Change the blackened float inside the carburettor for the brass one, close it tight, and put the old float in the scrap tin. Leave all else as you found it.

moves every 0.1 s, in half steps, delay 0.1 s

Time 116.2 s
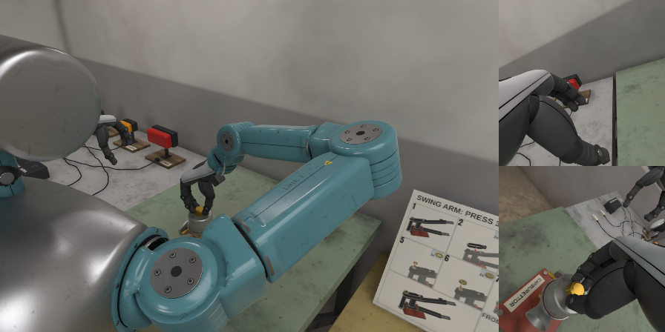C528 R471621425501600500416501554016t515531624i521562625m504561625e542558366 L413604468530594514483519403070t516496624i522411625m504411625e330597422

R499500499499568501500e481454494
R499500499499568501500e493494505
R497500500500578500500e500530521
R499498501500590500500e487530536
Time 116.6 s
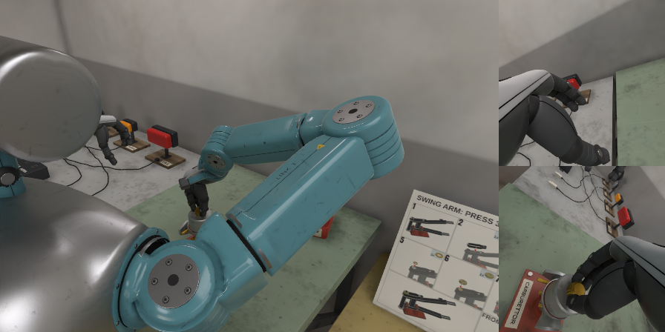C528 R470621424501600500453501588016t514531624i521562625m504562625e539548364 L413604468530595514483519403070t516496624i522411625m504411625e330597422

R499498501501602501500
R497500503503610500500
R497498503501614499500t504515495e412478569
R500498503500616500500
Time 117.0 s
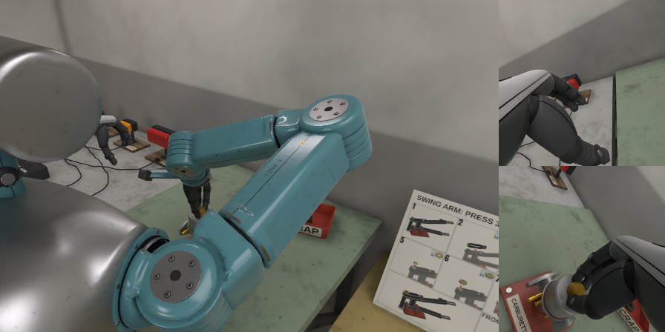C528 R470621425500600500514500599016t514531624i521562625m504562625e532551374 L413604468529595514483519403070t516496624i522411625m504411625e330597422

R500498503500616500500e400482556
R499498501500616497500
R499498501500616497500e416502541
R499498501499616499500e424512534
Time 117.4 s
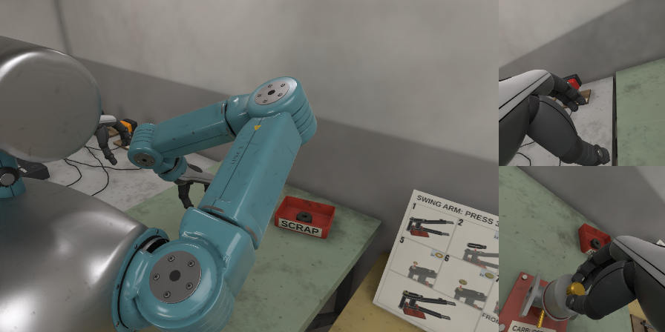C528 R470621425500600501588499547016t514531624i521562625m504562625e513548386 L413604468529595514484519403070t516496624i522411625m504411625e330597422

R500498500500616500500e432502523
R500498500500616500500e434492514
R500498500500594500500t505515496e452494509
R499498501499552501500
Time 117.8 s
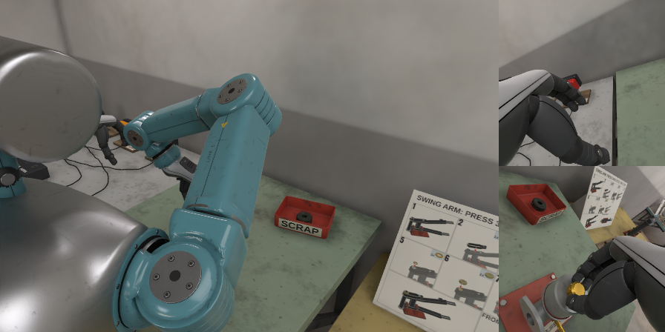C528 R471621425501600501595499468016t514531624i521562625m504562625e499548391 L413604468530595514484519403070t516496624i522411625m504411625e330597422

hold
hold
hold
R497498500497498500500t502508498i499494498m500497499
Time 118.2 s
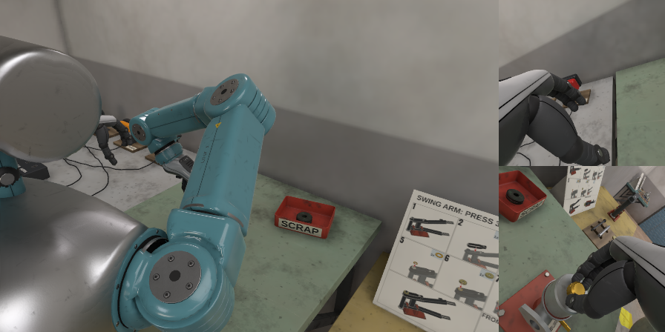C528 R471621425501600501589500455016t515531624i521562625m504562625e496548391 L413604468530595514483519403070t516496624i522411625m504411625e330597422

R497498500497494500500t500501500i500499500m500499500
R497498500499480501500t500499500i500501500m500501500
R497498500499462501500t500498500i500501500m500502500
R497498500499430501500t500498500i500502500m500502500
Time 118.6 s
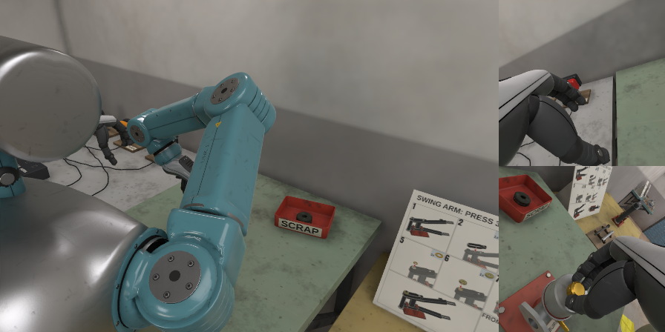C528 R471621426501600501593500464019t514530624i521564626m504564626e496548391 L413604468530595514483519403070t516496624i522411625m504411625e330597422

R497500500497402500500t500497500i500502500m500502500e530470478
R497500497499390499500t500496500i500504500m500505499
R498500496500388500500m500504500
R500500497499386501500i500503500e574484461
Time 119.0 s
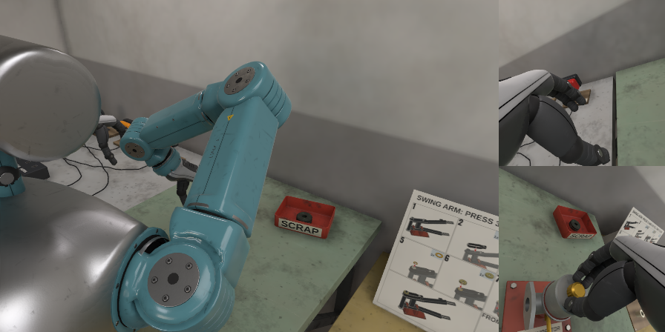C528 R470621425501600500594499533026t514526624i521567625m504568625e502543387 L413604468530594514483519403070t516496624i522411625m504411625e330597422

R501500499499386501500t501499500
R500500497500386500500e590502449
R500500497500386500500
R501500499499388499500e594520439
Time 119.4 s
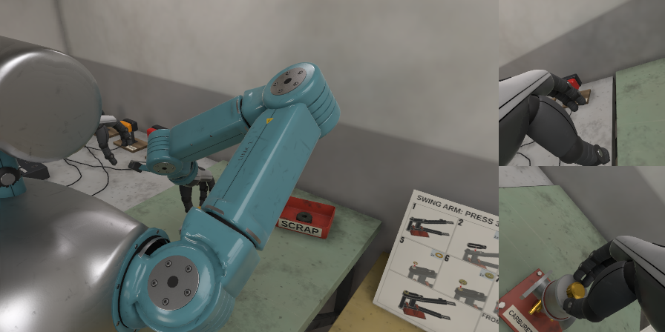C528 R470621425501600500539500592029t515525624i521569625m504569626e519541378 L413604468530594514483519403070t516496624i522411625m504411625e330597422

R503500500499390501500
R503500500499404501500e555510450
R503500500499420501500
R501500501499428501500
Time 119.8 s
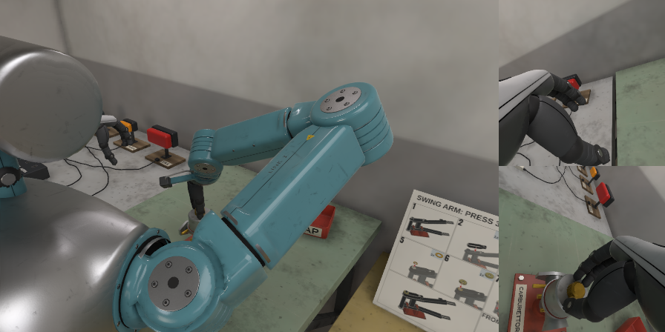C528 R470621424501600500472500596029t515525624i521569625m504569626e535545366 L413604468530595514483519403070t516496624i522411625m504411625e330597422

R503500503500430500500e525530490
R503500503500432500500e531562501
R501500501500434500500
R503502500500428500500
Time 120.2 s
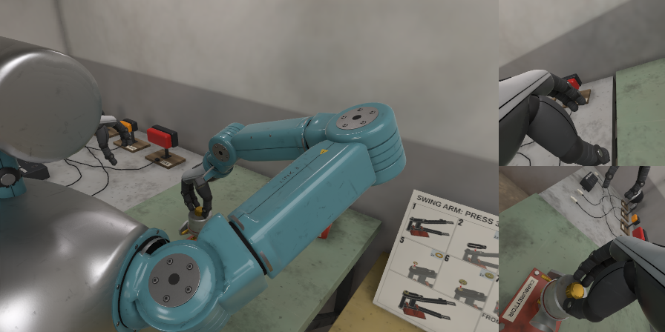C528 R471621425501600500425501566029t515525624i521569625m504569626e540551364 L413604468530595514484519403070t516496624i522411625m504411625e330597422

R501500501500418500500
R500500500499410501500
R500500500500400500500
R500500500500390500500e445536569
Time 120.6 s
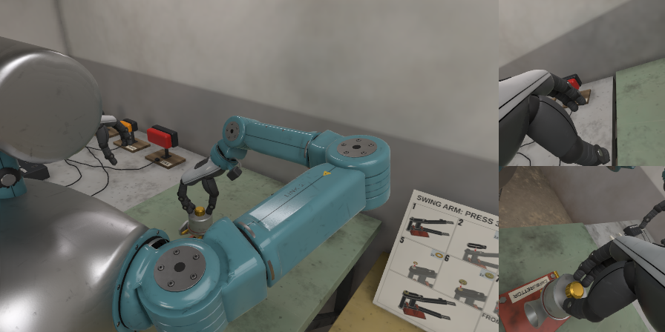C528 R471621425501600500401501512029t515525624i521569625m504569626e541565369 L413604468529595514483519403070t516496624i522411625m504411625e331597423

R501500501500384500500
R500502503499384499500e414514573
R500502503500386497500
R499500501500390497500e410498554
